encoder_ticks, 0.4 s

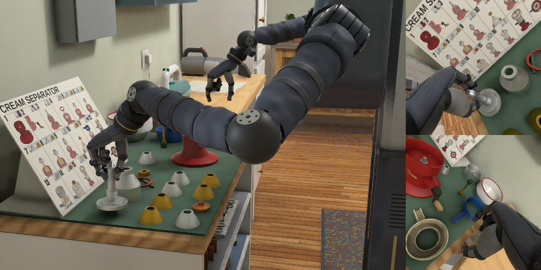R joints 88 99 -102 119 85 -40 -4, 426 -412 159, 0 -1 -100, 92 40 0, 37, tips 15 11 125, 15 83 126, 7 43 74, -10 40 66, -21 39 60. L joints 41 54 -47 105 46 -64 30, 576 266 107, 0 0 -100, -98 21 0, 10, tips 15 -34 124, 24 -61 126, 6 -58 125, -9 -40 58, -21 -40 52. Torso joints 707. Base. Camera 156 1319 517, 18 -95 -27, -98 -19 0
3053,3179,882,3404,3018,1589,1999,37,15,11,125,15,83,126,7,43,74,-10,40,66,-21,39,60,2510,2657,1514,3241,2570,1324,2394,10,15,-34,124,24,-61,126,6,-58,125,-9,-40,58,-21,-40,52,707,0,0,2048

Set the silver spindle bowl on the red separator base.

3053,3179,882,3403,3019,1589,1998,37,15,11,125,16,83,126,7,44,73,-10,40,66,-21,40,59,2608,2612,1528,3331,2590,1152,2461,0,16,-45,120,23,-54,124,6,-53,123,-10,-41,56,-21,-41,51,707,0,0,2048
